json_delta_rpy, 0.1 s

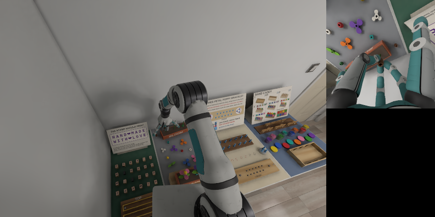R 628 138 152, 0 0 -100, 95 33 0, 11, tips 0 -14 147, 102 -33 138, 8 11 147, -8 10 147, -101 -33 138. Base. Camera 23 184 1009, 69 -4 -72, -5 -100 0

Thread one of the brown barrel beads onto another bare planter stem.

{"arm": {"position": {"x": 8.0, "y": -4.7, "z": 2.2}, "rotation": {"roll": 0.0, "pitch": 0.0, "yaw": -1.9}, "grip": 0.00, "index": {"index_x": 1.3, "index_y": -1.0, "index_z": -1.4}, "little": {"little_x": 1.0, "little_y": 0.3, "little_z": 0.9}}}
